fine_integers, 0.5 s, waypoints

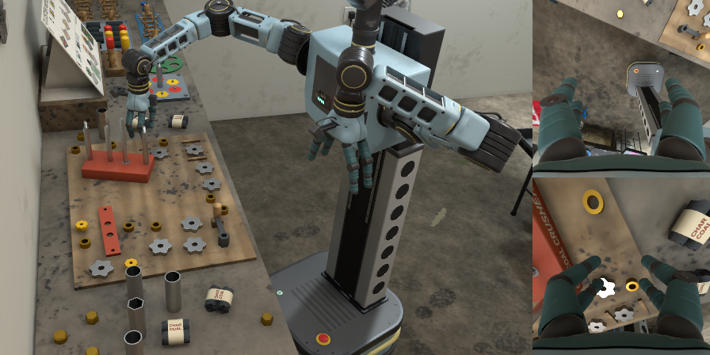R 460 -474 72, 0 0 -100, -73 -68 0, 52, tips 19 -34 131, 19 34 131, -19 34 131, -19 -34 131. L 376 294 364, 0 0 -100, 0 -100 0, 112, tips 19 66 131, 19 -66 131, -19 -66 131, -19 66 131. Base. Camera 1104 984 1051, -50 -64 -59, -81 58 6
46037,-47355,7179,-28811,12466,-34,5197,1858,-3406,13105,1857,3411,13094,-1857,3412,13094,-1857,-3423,13089,37641,29350,36381,-31401,-5,24,11170,1858,6610,13104,1857,-6605,13105,-1857,-6606,13105,-1857,6613,13102,0,0,0

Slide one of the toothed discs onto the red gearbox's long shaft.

45701,-45456,7934,-30151,8795,-2,5263,1858,-3428,13107,1857,3435,13092,-1857,3436,13092,-1857,-3457,13032,37647,29362,36376,-31404,-5,28,11170,1858,6610,13104,1857,-6605,13105,-1857,-6606,13105,-1857,6614,13102,1,-1,0
